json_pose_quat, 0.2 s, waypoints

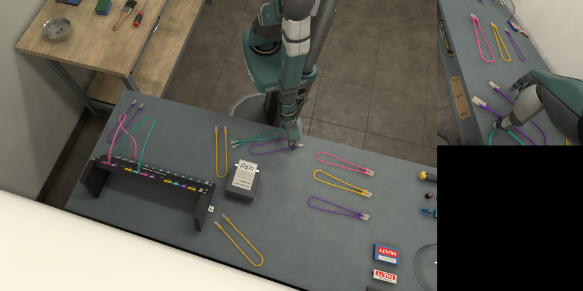R 46 392 876, 0 -6 -100, 0 100 -6, 51, tips 15 2 125, 15 92 126, 6 44 75. Base. Camera 400 842 2090, -4 -38 -93, -97 22 -5
{"arm": {"position": [0.046, 0.392, 0.876], "rotation": [0.002, -0.002, 1.000, -0.028], "gripper": 0.051, "thumb": [0.015, 0.002, 0.125], "index": [0.015, 0.092, 0.126], "middle": [0.006, 0.044, 0.075]}, "base": [0.000, 0.000, 0.000]}

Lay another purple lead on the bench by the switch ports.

{"arm": {"position": [0.041, 0.392, 0.876], "rotation": [0.004, -0.007, 1.000, -0.028], "thumb": [0.015, 0.001, 0.125], "middle": [0.006, 0.044, 0.074]}, "base": [0.000, 0.000, 0.001]}
